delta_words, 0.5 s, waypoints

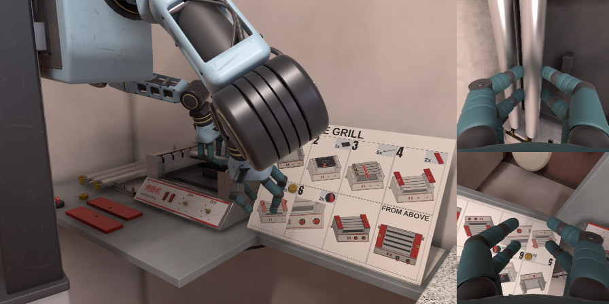R 68 303 788, 28 89 37, -92 13 38, 36, tips 19 -26 131, 19 26 131, -19 26 131, -19 -26 131. L -32 320 1198, 28 91 32, -59 42 -69, 19, tips 19 17 130, 19 -18 130, -19 -18 130, -19 17 130. Base. Camera 445, 0 24 97, 100 1 0

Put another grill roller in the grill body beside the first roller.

R right 0 tipaway 0 open 1t500500500i500500500m500500500r500500500 L left 1 down 1 tipaway 0 open 4t500502500i500497500m500497500r500502500 B500500500
